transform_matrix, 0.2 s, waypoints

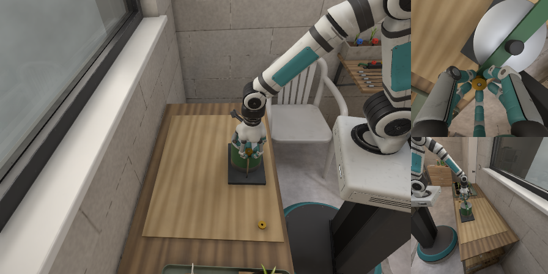R 462 60 199, 0 0 -100, -100 8 0, 34, tips 0 -24 147, 24 -8 146, 15 21 147, -15 20 147, -24 -8 147. Base. Camera 411 694 903, 23 -67 -70, -96 -27 -6
matrix: -0.076 -0.997 0.003 0.462 -0.997 0.076 0.003 0.060 -0.003 -0.003 -1.000 0.199; gripper: 0.034; thumb: 0.000 -0.024 0.147; index: 0.024 -0.008 0.146; middle: 0.015 0.021 0.147; ring: -0.015 0.020 0.147; little: -0.024 -0.008 0.147
base: 0.000 0.000 0.000

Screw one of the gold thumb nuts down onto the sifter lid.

matrix: -0.077 -0.997 0.003 0.463 -0.997 0.077 0.002 0.060 -0.003 -0.003 -1.000 0.199; gripper: 0.024; thumb: 0.000 -0.018 0.147; index: 0.020 -0.007 0.146; middle: 0.012 0.017 0.147; ring: -0.011 0.016 0.147; little: -0.018 -0.006 0.147
